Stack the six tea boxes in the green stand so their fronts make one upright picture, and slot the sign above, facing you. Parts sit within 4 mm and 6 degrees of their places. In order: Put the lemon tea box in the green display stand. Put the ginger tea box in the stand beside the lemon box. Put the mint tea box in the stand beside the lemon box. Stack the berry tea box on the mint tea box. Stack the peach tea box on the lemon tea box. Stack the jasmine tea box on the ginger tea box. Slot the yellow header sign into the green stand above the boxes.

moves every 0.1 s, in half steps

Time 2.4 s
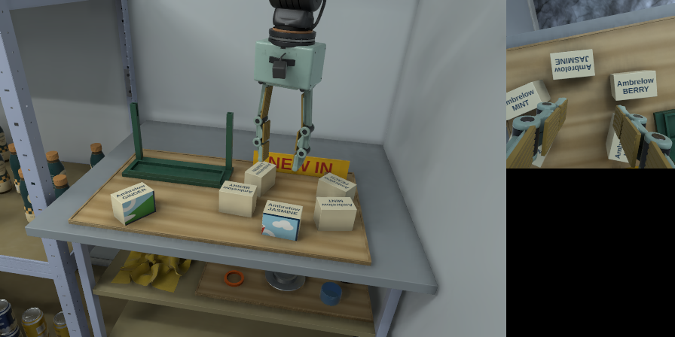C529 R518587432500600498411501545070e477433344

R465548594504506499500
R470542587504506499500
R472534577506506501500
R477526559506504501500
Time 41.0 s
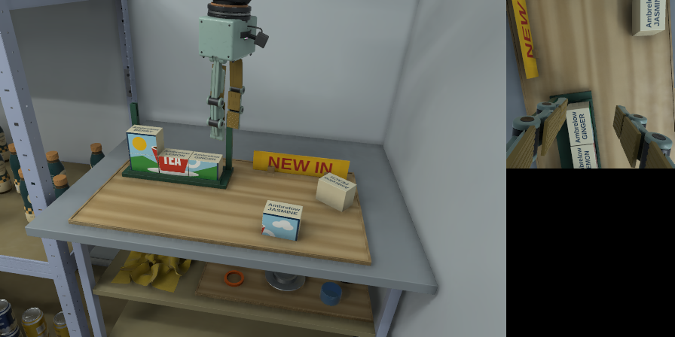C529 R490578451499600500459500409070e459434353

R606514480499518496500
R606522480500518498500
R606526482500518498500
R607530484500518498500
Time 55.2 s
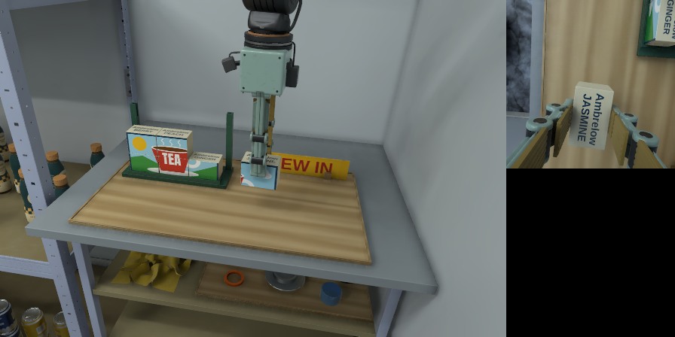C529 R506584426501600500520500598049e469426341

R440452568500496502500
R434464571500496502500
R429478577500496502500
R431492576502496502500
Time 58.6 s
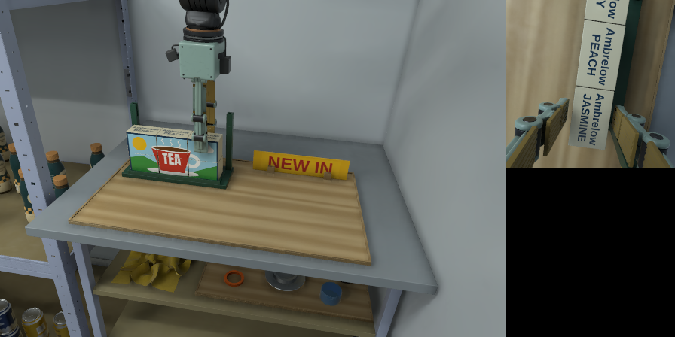C529 R473591461500600500513500599071e452444363

hold
hold
hold
R500488500
R500474500500500500460
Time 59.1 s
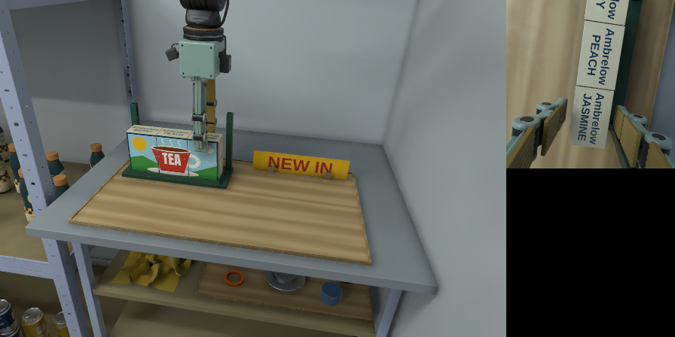C529 R473590461500600500513500599070e452444363

R500454500
R502440502
R509428502
R519422505
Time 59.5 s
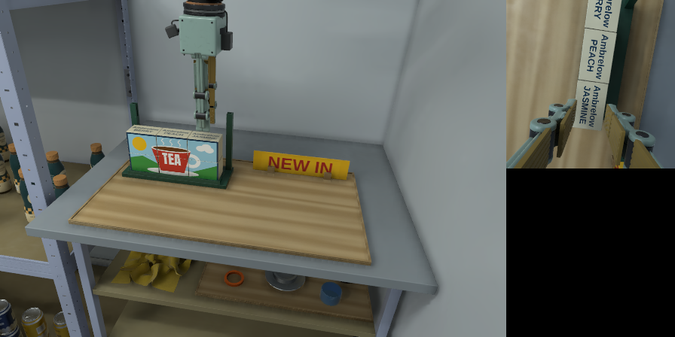C529 R474576461500600501513499599036e451438359

R536430507
R553444512
R572464517
R587482520
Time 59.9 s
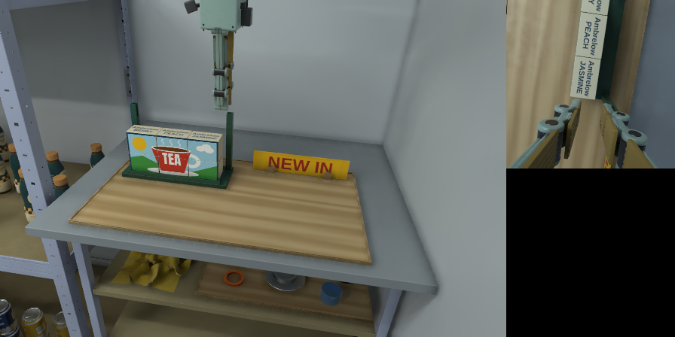C529 R486565464500600500513500599030e456438357

R598504522
R600524522
R598542522
R594554523
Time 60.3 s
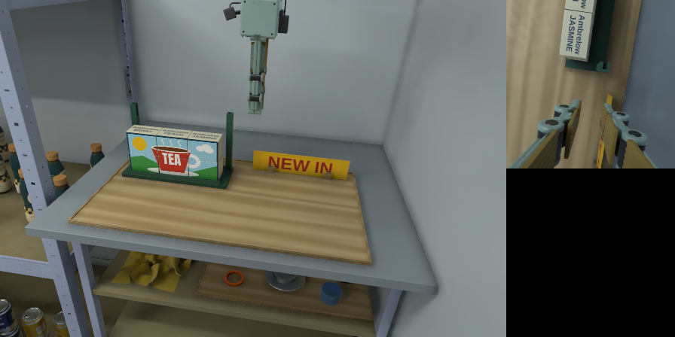C529 R507570469499600499513501599030e468449362

R587564520
R583568519
R579570520
R579572520
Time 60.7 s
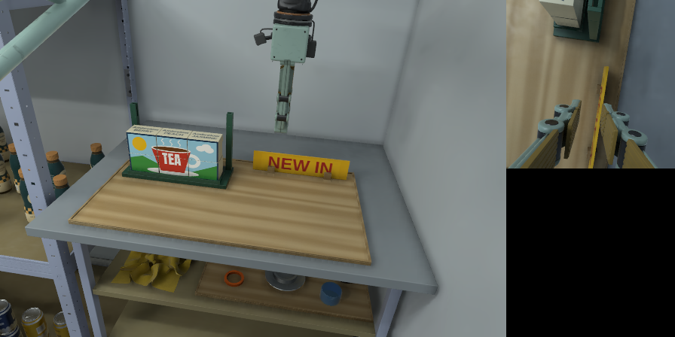C529 R524584473499600499513501599030e479465368

R574572516
R566568514
R553554510
R536536509
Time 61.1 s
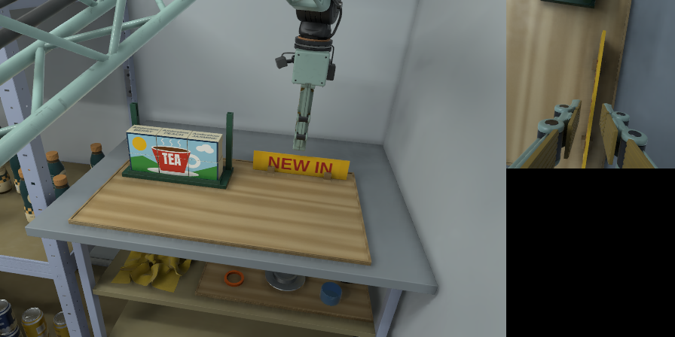C529 R537596475499600499513501599030e488480373

R519518505
hold
hold
hold
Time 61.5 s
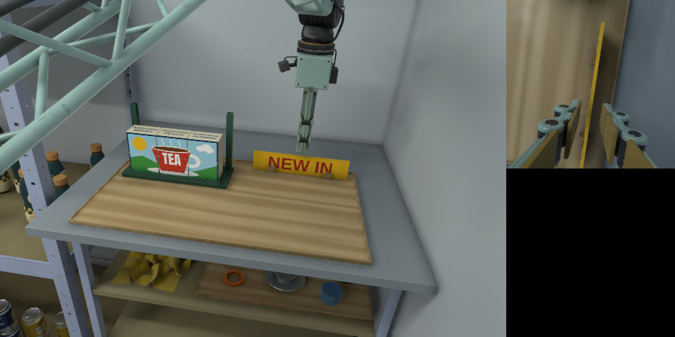C529 R538597476500600500513500599030e489482373

R500508500
R498516500
R498528500
R498534500
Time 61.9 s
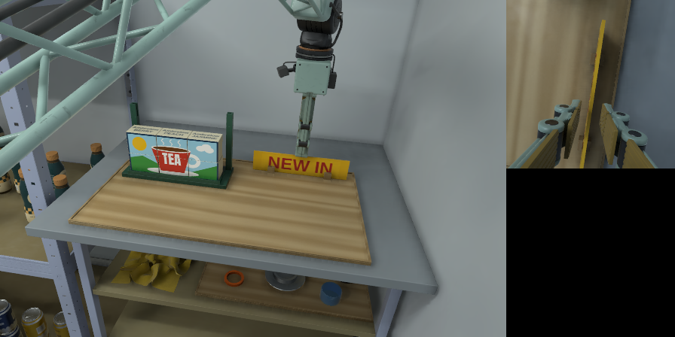C529 R538602476500600500513500599030e489483373

R500536500
R500534500
R500528500
R500520500
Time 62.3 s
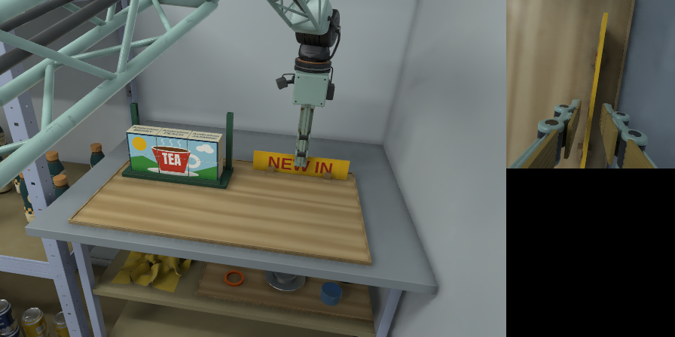C529 R538608476500600500513500599030e490486375

R500508500
hold
R500500500500502500470
hold
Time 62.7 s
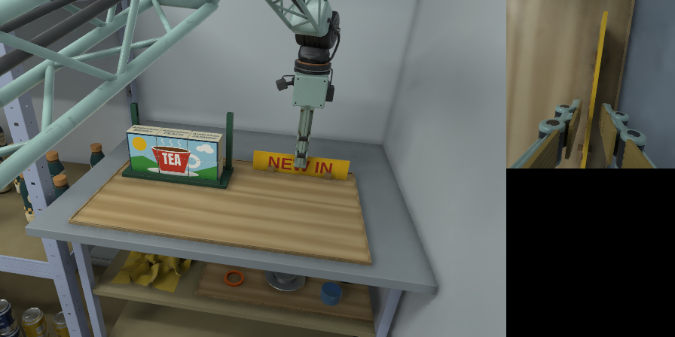C529 R538609476500600500514500599028e490487375

R500502500500500500500
hold
hold
R500500500
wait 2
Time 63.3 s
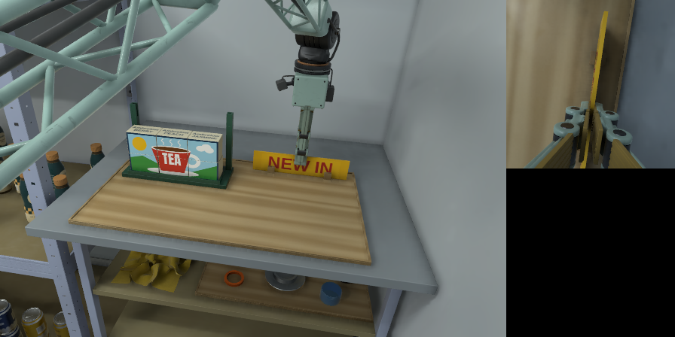C529 R538609476500600500514500599004e490487375

R500486500
R500472500
R500448500
R500432500
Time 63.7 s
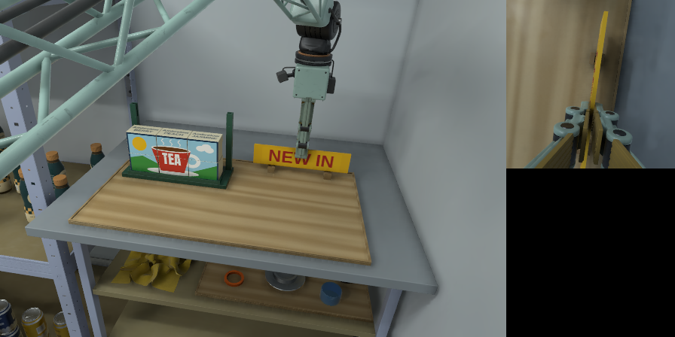C529 R538602476500600500514500599004e489484374

R500416498
R496412499
R484410501
R467408500
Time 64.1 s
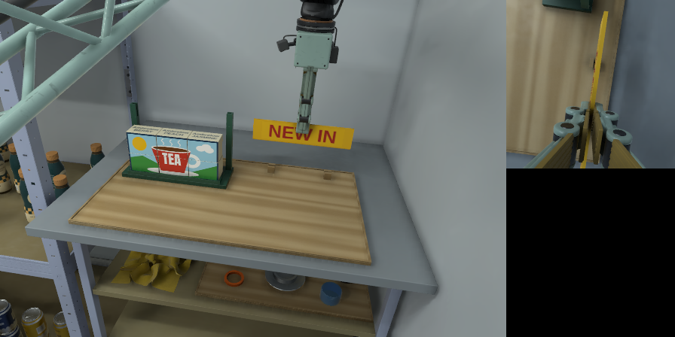C529 R536583476500600501514499599004e487475371

R449412501
R433414502
R419422503
R411432501
